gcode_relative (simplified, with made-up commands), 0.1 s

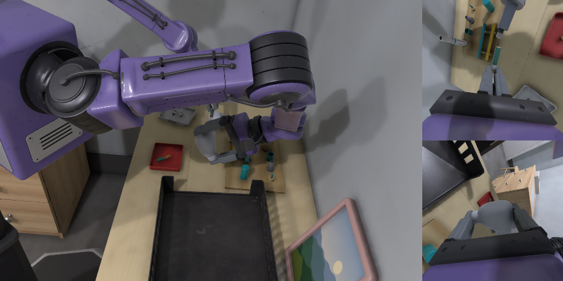R 363 -286 888, -37 77 -52, -9 53 84, 82. L 509 -197 887, 8 -51 -85, -52 71 -48, 9. Base. Camera -225 -663 1517, 64 40 -66, 58 -81 7

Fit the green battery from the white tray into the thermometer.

T1 G91 G1 X0.0 Y0.0 Z0.0 A0.0 B0.0 C0.0 S71.7
T2 G91 G1 X-4.5 Y-2.8 Z0.0 A0.1 B0.2 C0.4 S0.0
